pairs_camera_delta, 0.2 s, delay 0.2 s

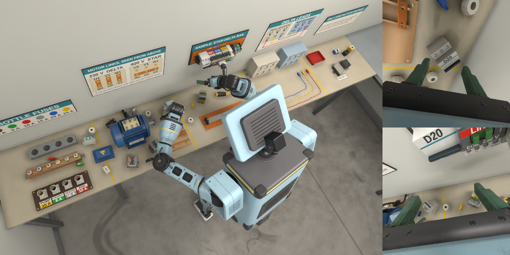R 88 -287 1532, -64 -22 74, 76 -32 56, 110. L -138 -113 1625, -26 -5 96, -41 -90 -16, 66. Base. Camera 1560, 14 -39 -91

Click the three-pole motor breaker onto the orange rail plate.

R: position x=+0 y=+0 z=+0 | L: position x=+10 y=-14 z=+7 rotation rx=-22.1 ry=-13.3 rz=+28.2
